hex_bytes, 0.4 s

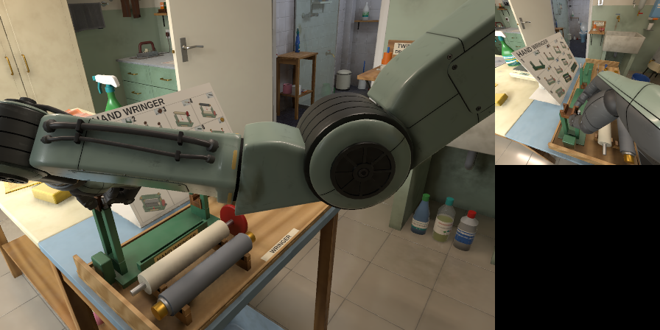R -270 303 500, -42 83 36, 67 2 74, 7, tips 20 38 148, 21 75 149, 8 54 76, -13 52 67. Base. Camera 1282, -2 45 89, 100 4 0

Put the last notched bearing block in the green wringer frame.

7AC80087E800800800FFF800800800800800800800800800800800800800800800
